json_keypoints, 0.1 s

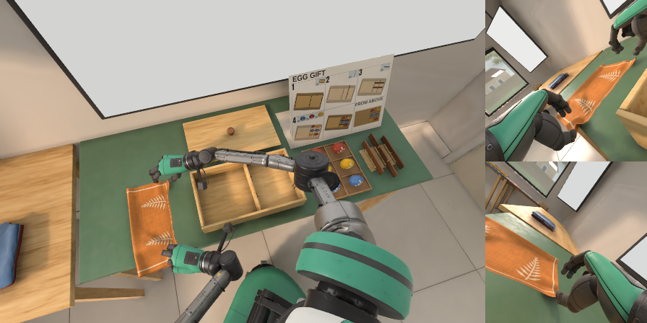R 631 -295 50, 39 24 -89, 75 48 46, 33, tips 15 23 124, 24 71 125, 6 71 125, -10 41 66, -22 40 59. L 443 -97 49, 43 12 -89, -86 -25 -45, 32, tips 15 -24 124, 24 -70 125, 6 -70 125, -10 -41 66, -22 -40 59. Base. Camera 217 -86 909, 19 -42 -89, -90 -43 1
{"right": {"points": [583.7, -323.3, 156.6, 610.9, -307.1, 37.9, 650.6, -282.0, 62.2], "thumb": [15.2, 22.8, 124.0], "index": [23.5, 70.7, 125.2], "middle": [6.1, 70.7, 125.0], "ring": [-9.9, 40.7, 65.5], "little": [-21.7, 39.9, 58.6]}, "left": {"points": [391.5, -110.9, 156.7, 421.2, -103.1, 37.9, 465.6, -90.2, 61.1], "thumb": [14.9, -23.6, 124.2], "index": [23.8, -70.1, 125.4], "middle": [6.3, -70.3, 125.4], "ring": [-9.8, -40.6, 65.8], "little": [-21.8, -39.5, 58.8]}, "base": [0.0, 0.0, 0.000]}

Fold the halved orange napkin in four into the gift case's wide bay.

{"right": {"points": [574.9, -320.9, 187.3, 597.0, -307.2, 65.9, 644.8, -277.0, 94.6], "thumb": [15.2, 17.3, 124.0], "index": [23.5, 75.1, 125.1], "middle": [6.1, 76.6, 125.0], "ring": [-9.9, 40.8, 65.8], "little": [-20.7, 38.9, 59.5]}, "left": {"points": [392.2, -108.1, 185.6, 416.0, -102.3, 63.8, 471.6, -87.2, 92.4], "thumb": [14.9, -17.0, 124.2], "index": [23.8, -76.1, 125.4], "middle": [6.3, -76.3, 125.4], "ring": [-9.9, -40.6, 66.0], "little": [-20.8, -38.6, 59.7]}, "base": [0.0, 0.1, 0.000]}
